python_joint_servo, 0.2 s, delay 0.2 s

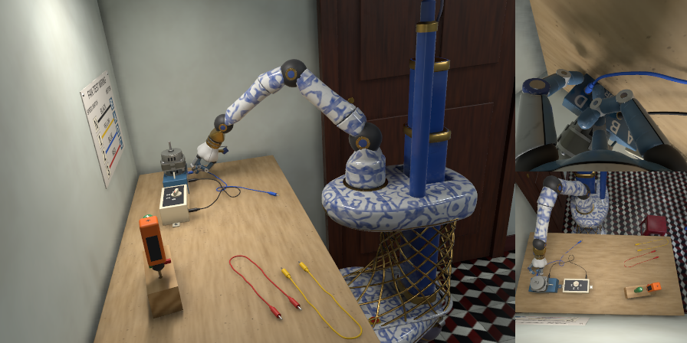R joints 31 40 10 89 -19 17 -104, 666 -273 29, 53 -23 -82, 0 96 -28, 25, tips 0 -37 142, -18 -10 95, -1 -4 138. Torso joints 413. Base. Camera 601 1304 664, -11 -92 -39, -98 16 -10
arm.servo_j([0.548, 0.703, 0.178, 1.548, -0.334, 0.296, -1.812])
arm.gripper.move(0.025)
arm.move_thumb(0.000, -0.037, 0.142)
arm.move_index(-0.018, -0.010, 0.095)
arm.move_middle(-0.001, -0.004, 0.138)
torso.move(0.413)
base.move(0.000, 0.000, 0.000)

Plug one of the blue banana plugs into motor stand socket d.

arm.servo_j([0.550, 0.702, 0.177, 1.546, -0.334, 0.295, -1.813])
arm.move_thumb(0.000, -0.037, 0.143)
arm.move_index(-0.018, -0.010, 0.096)
arm.move_middle(0.005, 0.003, 0.141)
